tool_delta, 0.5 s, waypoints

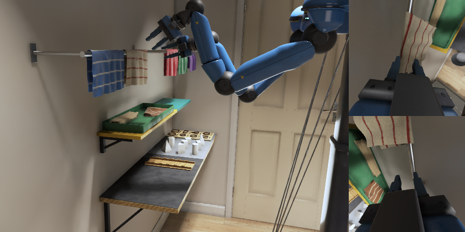R -41 29 1522, -93 29 25, -28 -96 8, 35. L -93 -12 1333, -77 60 23, 58 80 -16, 35. Base. Camera 1468, 0 22 98, 100 -2 0

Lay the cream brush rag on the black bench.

R568510515484499500500 L423470524471497500502 B500500500
